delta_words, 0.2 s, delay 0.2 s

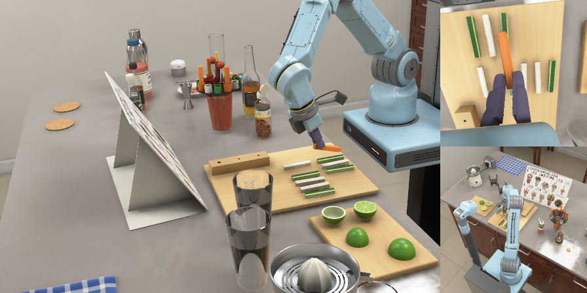R 199 600 1236, 37 93 5, 34 -8 -94, 11. Base. Camera 714, -3 43 90, 100 8 0

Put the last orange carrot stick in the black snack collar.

R left 52 up 38 away 81 tipnear 8 ccw 4 tipleft 14 close 4 B500500500
